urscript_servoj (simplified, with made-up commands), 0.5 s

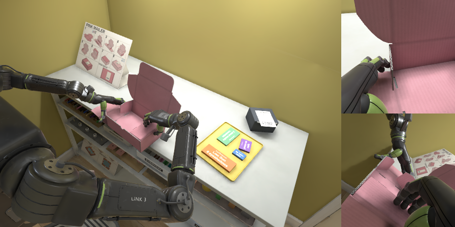R joints 46 38 -42 85 104 -71 -64, 494 -110 899, 3 35 -93, 2 93 36, 40, tips 17 21 124, 21 75 125, 4 77 125, -13 74 121, -28 74 109. L joints 54 56 -77 108 51 -31 73, 488 118 850, -4 -61 -79, -100 4 2, 96, tips 15 36 105, 22 -130 108, 4 -130 108, -13 -131 104, -30 -123 86. Torso joints 409. Base. Camera 6 -512 1565, 63 40 -67, 58 -81 7
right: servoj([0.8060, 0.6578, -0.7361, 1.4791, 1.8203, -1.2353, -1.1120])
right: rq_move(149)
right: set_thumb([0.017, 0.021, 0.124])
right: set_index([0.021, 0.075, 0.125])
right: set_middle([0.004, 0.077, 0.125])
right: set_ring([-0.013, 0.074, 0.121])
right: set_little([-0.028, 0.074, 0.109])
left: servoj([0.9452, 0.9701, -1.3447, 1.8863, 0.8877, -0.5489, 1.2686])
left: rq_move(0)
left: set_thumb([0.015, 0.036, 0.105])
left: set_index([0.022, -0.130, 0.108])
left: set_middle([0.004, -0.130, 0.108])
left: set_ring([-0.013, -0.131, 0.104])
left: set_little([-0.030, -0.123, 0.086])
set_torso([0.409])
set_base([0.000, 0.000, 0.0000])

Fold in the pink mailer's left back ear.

right: servoj([0.8015, 0.6542, -0.7402, 1.4769, 1.8154, -1.2316, -1.1153])
right: rq_move(189)
right: set_thumb([0.015, 0.027, 0.123])
right: set_index([0.021, 0.073, 0.125])
right: set_middle([0.004, 0.076, 0.125])
right: set_ring([-0.013, 0.074, 0.122])
left: servoj([1.0357, 1.0290, -1.4397, 1.7750, 1.3040, -0.4176, 0.8744])
left: set_thumb([0.015, 0.036, 0.106])
left: set_index([0.023, -0.127, 0.109])
left: set_middle([0.004, -0.130, 0.109])
left: set_little([-0.031, -0.124, 0.084])
set_base([0.000, 0.000, 0.0002])
